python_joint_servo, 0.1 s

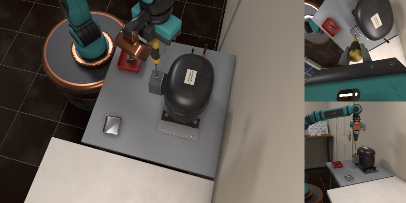R joints 12 2 77 -1 101 79, 645 -126 317, 0 -1 -100, 100 -2 0, 31. Camera 876 -419 864, -24 27 -93, 79 61 -3
arm.servo_j([0.209, 0.034, 1.341, -0.011, 1.762, 1.380])
arm.gripper.move(0.031)

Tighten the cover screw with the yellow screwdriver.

arm.servo_j([0.213, 0.029, 1.346, -0.005, 1.752, 0.736])
arm.gripper.move(0.021)
